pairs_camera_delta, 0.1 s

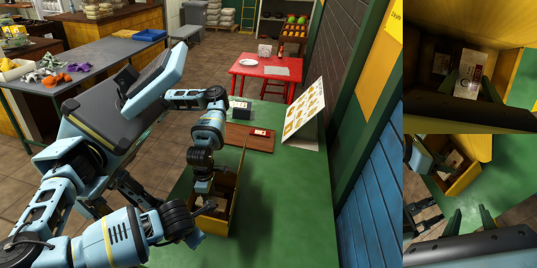R -32 289 722, 12 48 87, 70 58 -42, 40. L 35 251 925, 20 84 51, -27 54 -79, 55. Base. Camera 810, 1 -82 -57

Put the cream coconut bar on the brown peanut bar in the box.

R: position x=+0 y=+0 z=+0 | L: position x=+1 y=+25 z=+19 rotation rx=+0.2 ry=-0.1 rz=-0.1 grip=-6 | base forward=+0 left=+0 turn_left=+0.0
